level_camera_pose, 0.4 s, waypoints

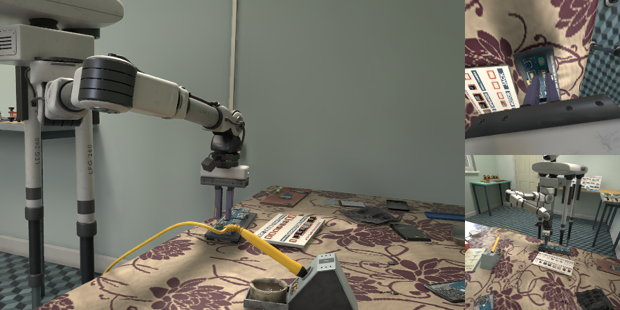R -12 276 1069, 0 100 0, -97 0 23, 13. Base. Camera 332, 0 12 99, 100 -4 0
R497569517500600500403500523013 B500500500

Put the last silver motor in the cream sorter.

R496570517499600500403499522013
